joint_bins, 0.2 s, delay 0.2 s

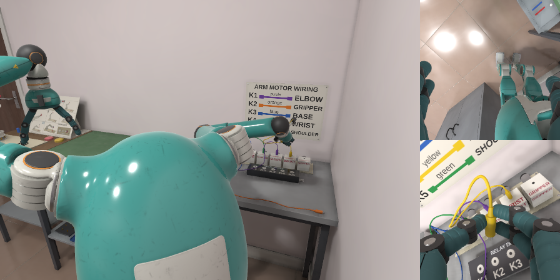R joints 88 21 104 129 -23 -92 44, 321 -672 1025, 58 -62 -53, -82 -39 -43, 5, tips 0 -11 144, 12 10 146, -12 12 147. L joints 115 83 -61 112 -58 109 -27, 366 244 1180, 0 0 -100, 0 -100 0, 126, tips 0 75 145, 12 -74 147, -12 -74 147. Torso joints 461. Base. Camera -541 104 1453, 85 -39 -36, -42 -91 -1

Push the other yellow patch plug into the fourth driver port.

115 123 143 133 167 124 107 0 128 128 128 128 128 128 128 128 128 128 128 128 128 128 128 128 255 128 128 128 128 128 128 128 128 128 128 128 128 128
